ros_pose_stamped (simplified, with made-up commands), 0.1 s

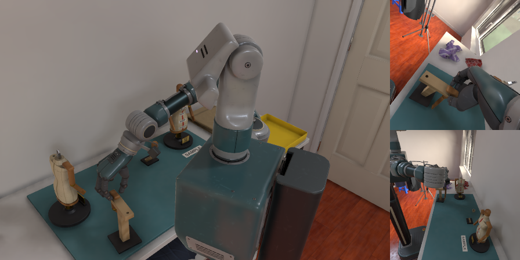R 407 -66 178, 1 0 -100, 45 89 1, 25, tips 15 26 124, 24 66 125, 6 65 125, -10 40 66, -21 39 59. Base. Camera -102 528 891, 34 -77 -54, -90 -43 5
pose: {position: {x: 0.4066, y: -0.0662, z: 0.1775}, orientation: {x: 0.233, y: 0.972, z: 0.001, w: 0.006}}
gripper: {position: 0.0246}
thumb: {thumb_x: 0.0148, thumb_y: 0.0260, thumb_z: 0.1242}
index: {index_x: 0.0240, index_y: 0.0659, index_z: 0.1255}
middle: {middle_x: 0.0060, middle_y: 0.0654, middle_z: 0.1254}
ring: {ring_x: -0.0097, ring_y: 0.0402, ring_z: 0.0658}
little: {little_x: -0.0214, little_y: 0.0391, little_z: 0.0593}
base: {forward: 0.0000, left: 0.0000, turn_left: 0.000}

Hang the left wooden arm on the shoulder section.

pose: {position: {x: 0.4069, y: -0.0666, z: 0.1772}, orientation: {x: 0.233, y: 0.972, z: 0.001, w: 0.005}}
gripper: {position: 0.0167}
thumb: {thumb_x: 0.0148, thumb_y: 0.0293, thumb_z: 0.1242}
index: {index_x: 0.0240, index_y: 0.0608, index_z: 0.1255}
middle: {middle_x: 0.0060, middle_y: 0.0604, middle_z: 0.1254}
ring: {ring_x: -0.0098, ring_y: 0.0402, ring_z: 0.0652}
little: {little_x: -0.0212, little_y: 0.0392, little_z: 0.0593}
base: {forward: -0.0002, left: 0.0001, turn_left: 0.000}
